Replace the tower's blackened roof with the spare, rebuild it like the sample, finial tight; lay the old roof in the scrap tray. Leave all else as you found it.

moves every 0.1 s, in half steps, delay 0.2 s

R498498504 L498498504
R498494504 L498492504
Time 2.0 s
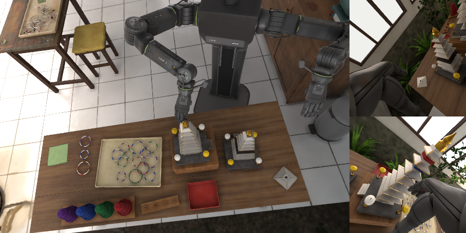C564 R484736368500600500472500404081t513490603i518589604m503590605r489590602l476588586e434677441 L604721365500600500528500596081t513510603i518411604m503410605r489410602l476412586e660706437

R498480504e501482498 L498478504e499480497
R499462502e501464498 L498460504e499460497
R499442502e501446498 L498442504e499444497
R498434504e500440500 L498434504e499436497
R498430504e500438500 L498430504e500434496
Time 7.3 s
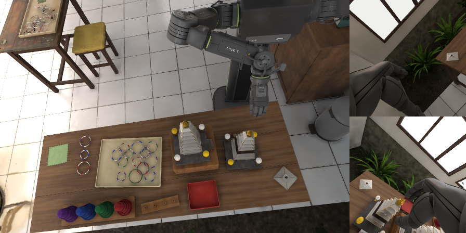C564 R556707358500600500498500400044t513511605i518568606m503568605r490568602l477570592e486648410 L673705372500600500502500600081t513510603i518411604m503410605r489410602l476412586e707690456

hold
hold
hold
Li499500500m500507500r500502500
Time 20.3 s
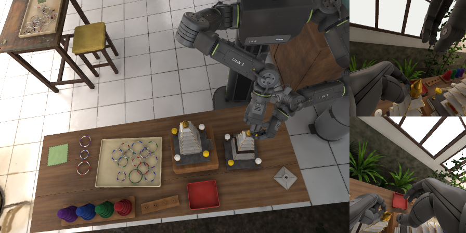C564 R550707341500600500467500406034t513516605i520562605m505563606r492533556l482533550e495646405 L552734340419558498497500600000t509454597i514448604m506464559r492466553l482467548e657715393

Lt504509505i500505499r500500499l500500499
L496498505500500500500
Lm500500499
Li500506498
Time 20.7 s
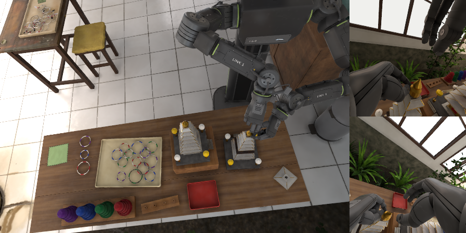C564 R550708341499600500467500406034t513516605i520562605m505563606r492533556l482533550e495646405 L552734340418558496495500600000t509454598i514448605m505464560r492466554l482468549e657716393

Lt504507504
Lt504506503i501507498
L490498507500502500500i501506498l501499500
L491498505500504500500t504515505i500499500m500500501
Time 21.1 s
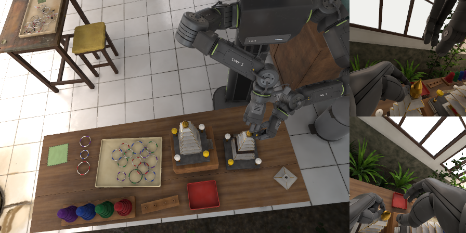C564 R550708341500600500467500406034t513516605i520562605m505563606r492533556l482533550e495646405 L553734340418558496495500600000t509455599i513450605m505463560r492466553l482467548e657716393

L491498505500508500500t503527506i499489501m500500502r500500501l500500501
L491498505500510500500t503533506i499483501r500500502
L490498507500510500500t504536506m500500502l500500501
L489498510500510500500t506538505l500500501
L495494506498510499500t506525501
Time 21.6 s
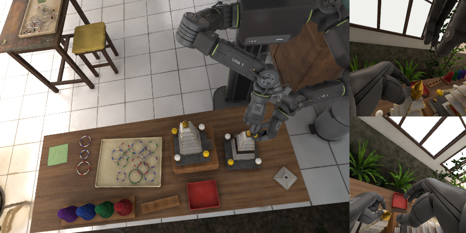C564 R550708341500600500467500406034t513516605i520562605m505563606r492533556l482533550e495646405 L553734339418558498498500600000t509461599i513440605m505463561r492466554l482467549e658714393

L518482499498510499500t501504500
L537474495500514500500t499495500
L538476493502526501500t498492500
L525480494502538501500t499495500
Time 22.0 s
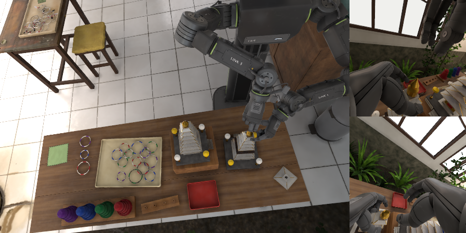C564 R549707342500600500466500406034t513516605i520562605m505563606r492533556l482533550e495646405 L551734341419558502503500600036t514497604i512433606m505463562r492466555l482467550e658713392

L511486490500546500500
L501488483500548500500e482460483
L497488479500548500500
L492490483499550502500
